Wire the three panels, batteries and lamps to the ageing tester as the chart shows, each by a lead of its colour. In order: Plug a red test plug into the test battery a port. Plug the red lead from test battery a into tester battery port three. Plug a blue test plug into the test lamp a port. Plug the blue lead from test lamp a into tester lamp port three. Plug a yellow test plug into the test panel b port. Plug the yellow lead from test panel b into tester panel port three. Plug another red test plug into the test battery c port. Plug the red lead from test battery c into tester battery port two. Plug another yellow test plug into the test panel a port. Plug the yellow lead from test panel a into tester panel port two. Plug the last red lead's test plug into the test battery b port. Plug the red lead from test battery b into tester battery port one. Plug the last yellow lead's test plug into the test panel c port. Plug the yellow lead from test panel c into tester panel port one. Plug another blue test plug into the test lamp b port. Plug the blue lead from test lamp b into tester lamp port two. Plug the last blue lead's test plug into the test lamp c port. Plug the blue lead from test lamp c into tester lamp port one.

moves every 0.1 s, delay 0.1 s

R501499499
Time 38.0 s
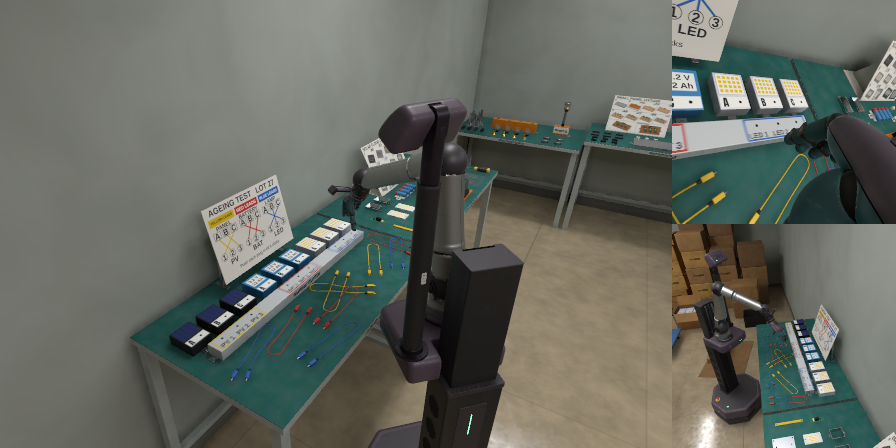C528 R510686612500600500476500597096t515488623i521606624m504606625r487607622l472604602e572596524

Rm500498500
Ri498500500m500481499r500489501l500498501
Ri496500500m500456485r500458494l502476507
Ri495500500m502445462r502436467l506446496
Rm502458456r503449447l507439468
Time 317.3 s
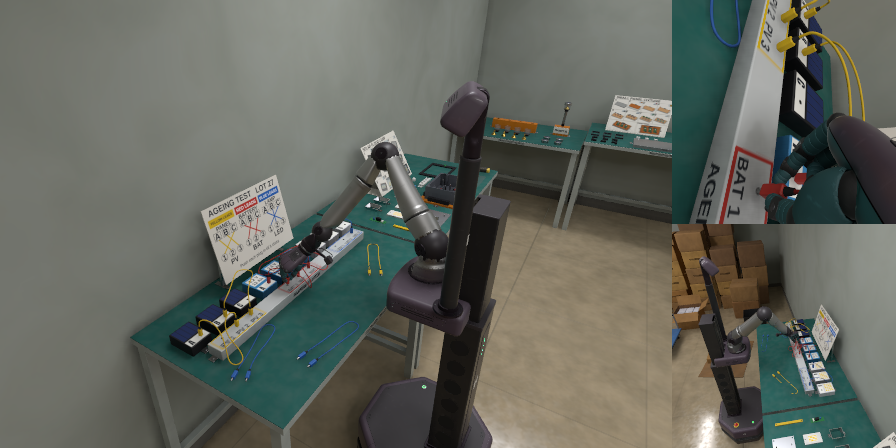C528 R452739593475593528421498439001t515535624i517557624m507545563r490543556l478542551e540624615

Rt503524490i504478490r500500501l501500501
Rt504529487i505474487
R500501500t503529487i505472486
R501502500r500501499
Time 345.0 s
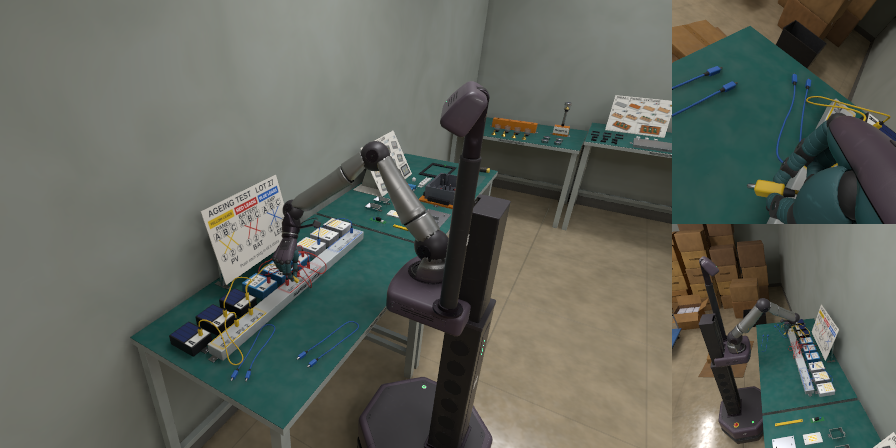C528 R460720571516599494462501408000t514536624i516558625m507545563r490543556l478542551e530618597

R441500451509520514500
R441500451510519513500
R441500451511519513500
R440500450511519512500
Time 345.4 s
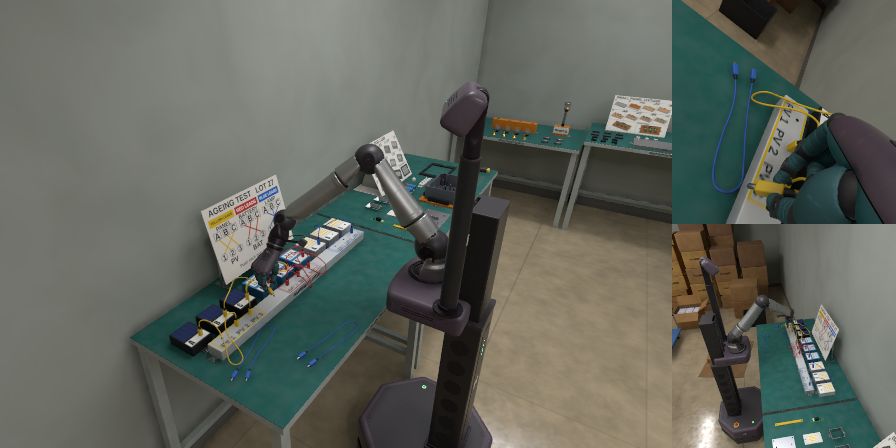C528 R441721554500600501442501418000t514536624i516558625m507545563r490543556l478542551e524617586

R440500450512520512500
R441500451512520511500
R443500452513519511500
R451505458513518510500
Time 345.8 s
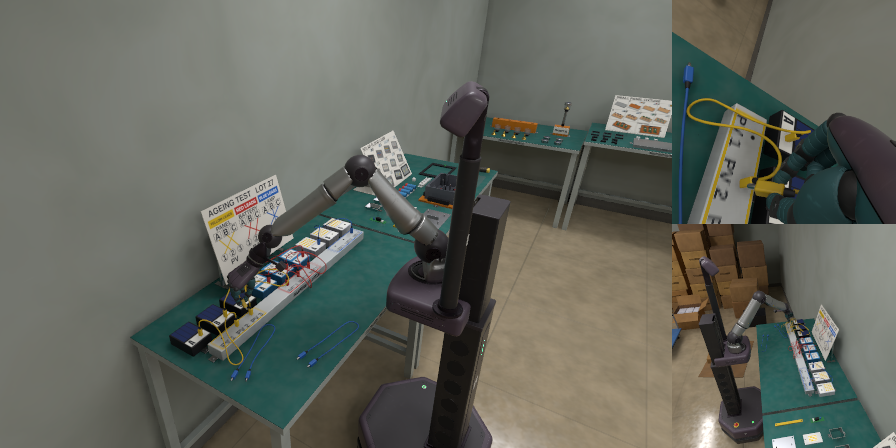C528 R421721538490598514426502433000t514536624i516558625m507545563r490543556l478542551e516619562

R461512465513516509500
R475523476510511507500
R486531486
R494531495503503503500
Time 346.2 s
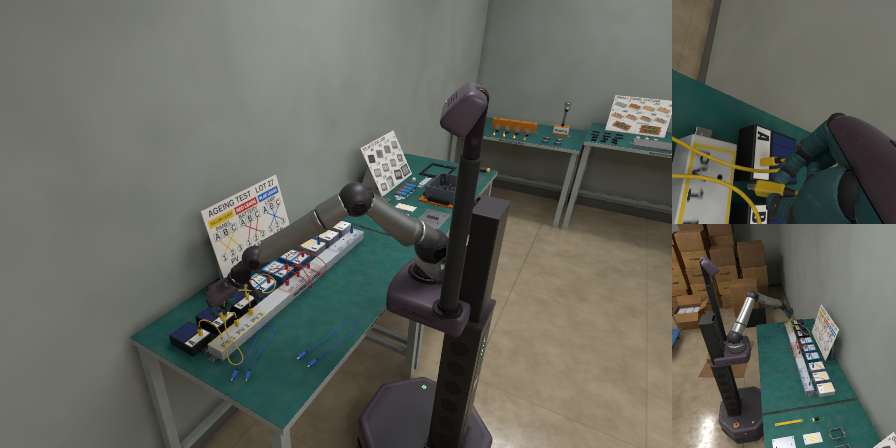C528 R405725523484594530413501451000t514536624i516558625m507545563r490543556l478542551e512629532

R499525499
R501514499
hold
hold
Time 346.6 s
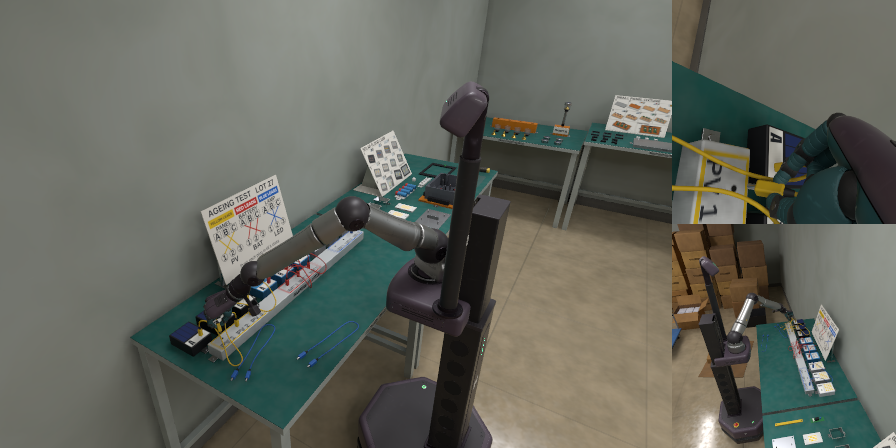C528 R403733522483593533412500453000t514536624i516558625m507545563r490543556l478542551e510636527

R501500501
hold
hold
hold
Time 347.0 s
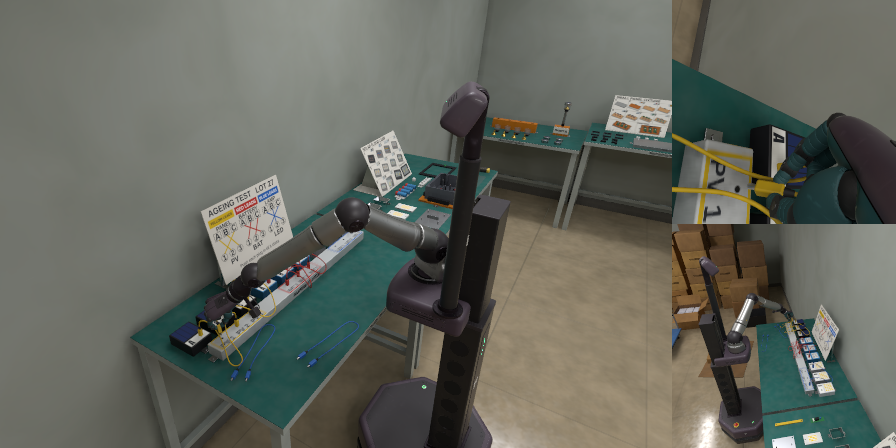C528 R404734522482593533412500453000t514536624i516558625m507545563r490543556l478542551e510636527

hold
hold
R502498501
hold
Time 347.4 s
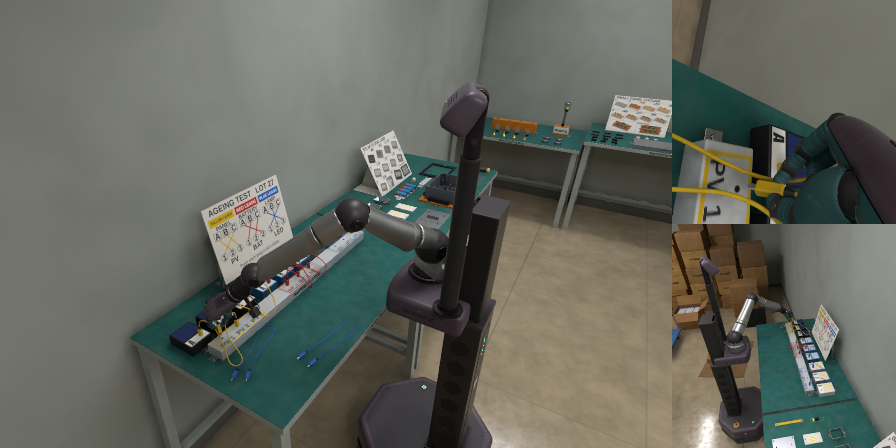C528 R404734522482593533412500453000t514536624i516558625m507545563r490543556l478542551e510636527

hold
hold
R503504500
R504509500
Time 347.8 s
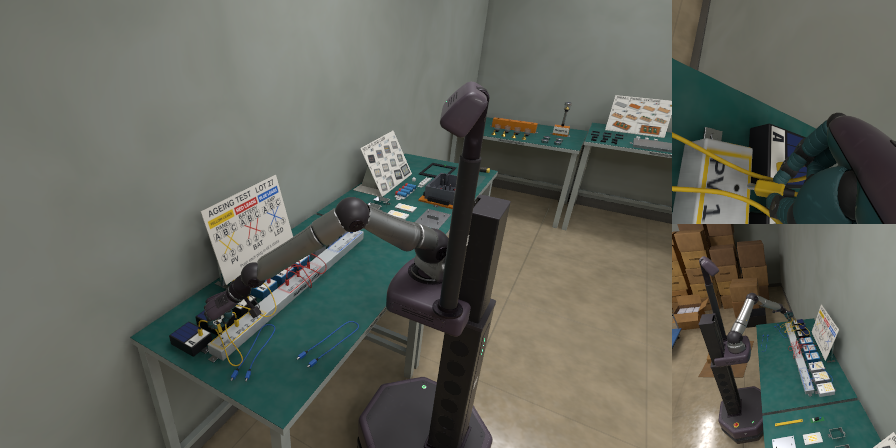C528 R404734522482593533412500453000t514536624i516558625m507545563r490543556l478542551e510636527

R503511500
R501510501t502514495i502487495
R498507502
R498506503
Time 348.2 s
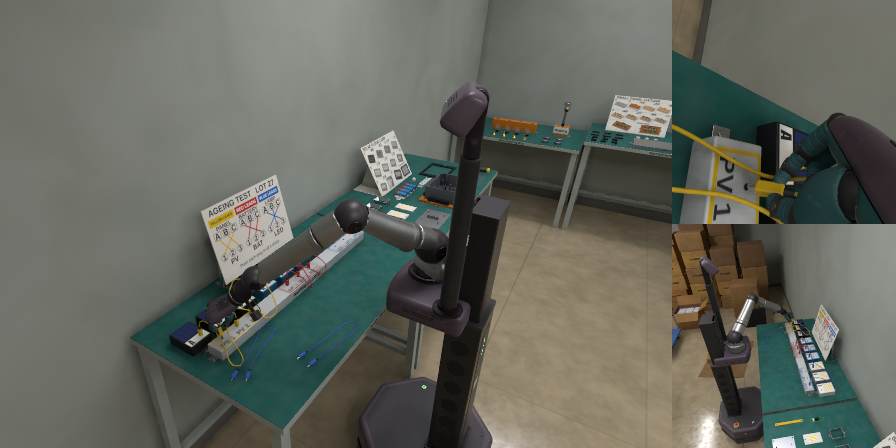C528 R404738522482593533412500453001t514536624i516558625m507545563r490543556l478542551e509637527

R500503501500500501500t502513496
R504500498499500503500
R507499495498500504500
R509498493498500505500
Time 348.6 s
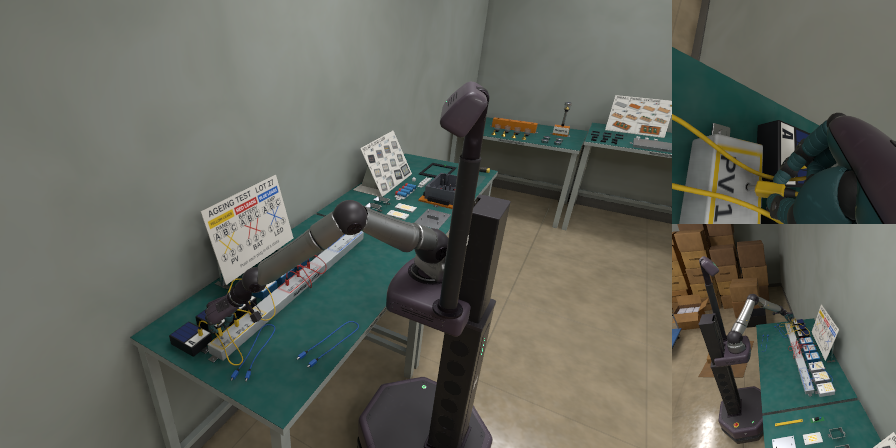C528 R403739523482593533412499453001t514536624i516557625m507545563r490543556l478542551e508638527

R509499493498500505500
R509499494498500504500
R507499496498500503500
R504499498
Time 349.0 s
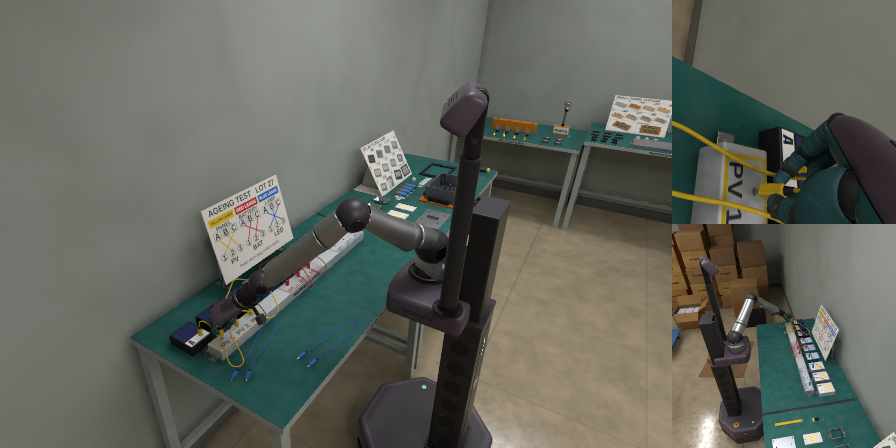C528 R406738521477592530412493453000t513536624i516557625m507545563r490543556l478542551e510636526

hold
hold
hold
hold
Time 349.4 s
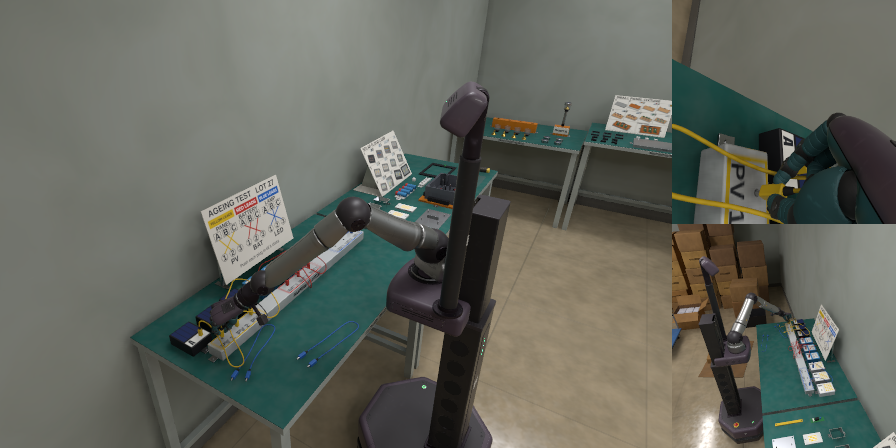C528 R406738520475592529412491453001t513536624i516557625m507545563r490543556l478542551e510635526

hold
R501500500t504516494i503485494
R500501500t505525490i505477490
Rt505527488i505475488
hold
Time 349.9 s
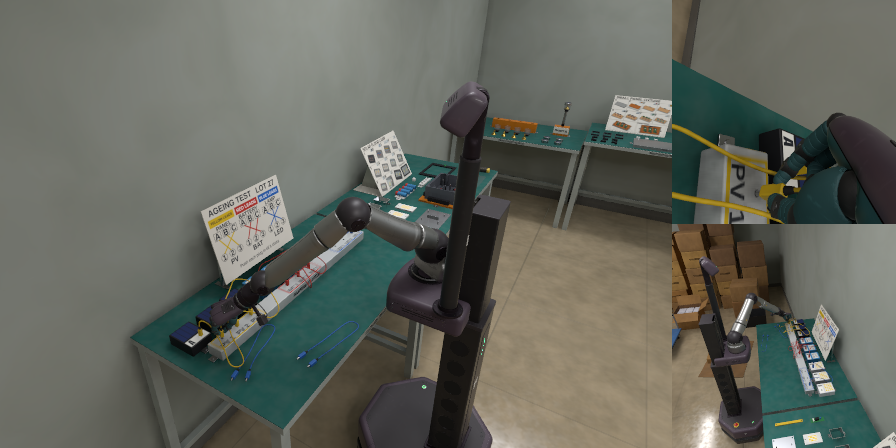C528 R406738520475592529412491453000t513536624i516557625m507545563r490543556l478542551e510636526

R502502502i505475488
R502504502
R503506503
R504508503
